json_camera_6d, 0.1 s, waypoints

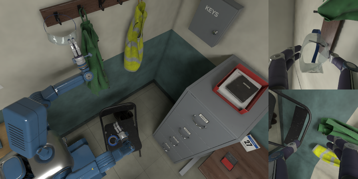R -137 315 1368, -41 -59 70, -43 -55 -72, 74, tips 0 -46 146, 12 45 147, -12 45 147. L -368 -285 914, -25 -81 -53, -45 -39 81, 67, tips 0 44 145, 12 -39 147, -12 -41 147. Camera 2255, 9 -51 -85
{"right": {"position": [-0.137, 0.315, 1.368], "rotation": [-0.804, 0.595, 0.027, -0.430, -0.548, -0.718], "gripper": 0.074, "thumb": [0.000, -0.046, 0.146], "index": [0.012, 0.045, 0.147], "middle": [-0.012, 0.045, 0.147]}, "left": {"position": [-0.368, -0.285, 0.914], "rotation": [0.860, -0.434, 0.268, -0.447, -0.389, 0.805], "gripper": 0.067, "thumb": [0.000, 0.044, 0.145], "index": [0.012, -0.039, 0.147], "middle": [-0.012, -0.041, 0.147]}}

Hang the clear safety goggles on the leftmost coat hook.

{"right": {"position": [-0.138, 0.315, 1.369], "rotation": [-0.804, 0.594, 0.028, -0.430, -0.549, -0.717], "gripper": 0.074, "thumb": [0.000, -0.046, 0.146], "index": [0.012, 0.045, 0.147], "middle": [-0.012, 0.046, 0.147]}, "left": {"position": [-0.367, -0.282, 0.916], "rotation": [0.860, -0.434, 0.269, -0.447, -0.386, 0.807], "gripper": 0.099, "thumb": [0.000, 0.061, 0.145], "index": [0.012, -0.057, 0.147], "middle": [-0.012, -0.056, 0.147]}}
